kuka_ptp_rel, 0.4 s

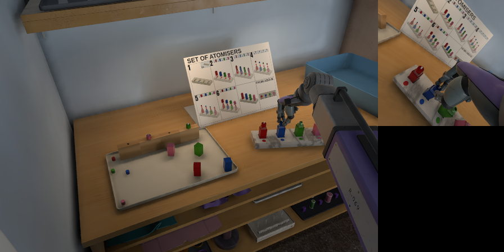R joints 45 97 115 13 -62 -21, 570 -458 895, 0 0 -100, 89 -45 0, 8, tips 16 36 121, 25 61 123, 6 57 122, -8 28 66, -17 30 58. Torso joints 522. Base. Camera 170 331 1466, 63 -52 -57, -66 -75 -5

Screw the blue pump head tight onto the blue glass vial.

PTP_REL {A1 -2.84, A2 0.10, A3 -7.3, A4 -12.35, A5 1.42, A6 20.43}
GRIP(0.0)
SET_thumb({thumb_x 0.7, thumb_y 4.5, thumb_z -1.8})
SET_index({index_x -0.4, index_y -1.7, index_z -0.4})
SET_middle({middle_x -0.5, middle_y -2.4, middle_z -0.8})
SET_ring({ring_x 0.1, ring_y 0.3, ring_z -2.3})
SET_little({little_x -0.3, little_y 0.6, little_z -1.0})
